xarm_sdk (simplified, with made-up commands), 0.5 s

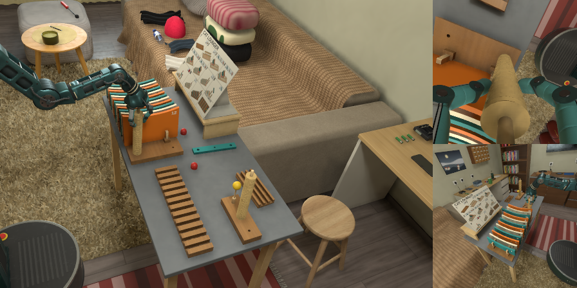R 596 42 989, -1 0 -100, -99 16 1, 32, tips 0 -27 152, 24 14 152, -15 9 149. Base. Camera 283 -1204 2014, 37 65 -66, 91 -41 11
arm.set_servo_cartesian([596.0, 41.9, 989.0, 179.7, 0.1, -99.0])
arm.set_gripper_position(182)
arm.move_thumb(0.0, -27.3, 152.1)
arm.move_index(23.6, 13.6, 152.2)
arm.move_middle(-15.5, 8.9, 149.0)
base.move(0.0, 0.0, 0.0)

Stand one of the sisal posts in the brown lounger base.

arm.set_servo_cartesian([595.9, 43.3, 988.6, 179.2, -0.1, -152.3])
arm.set_gripper_position(92)
arm.move_thumb(0.0, -2.0, 139.9)
arm.move_index(-7.5, -5.4, 133.0)
arm.move_middle(4.9, -3.3, 135.7)
